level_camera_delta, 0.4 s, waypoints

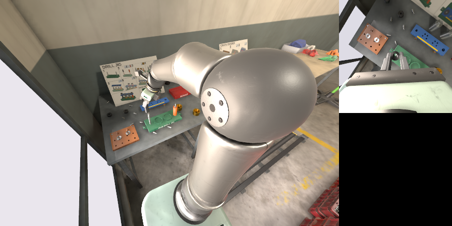R -124 401 458, -40 90 16, 38 0 93, 22. Base. Head -22 46. Camera 599, 0 72 69, 100 0 0

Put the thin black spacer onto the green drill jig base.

R505564501500500500489 B500500500 E500500
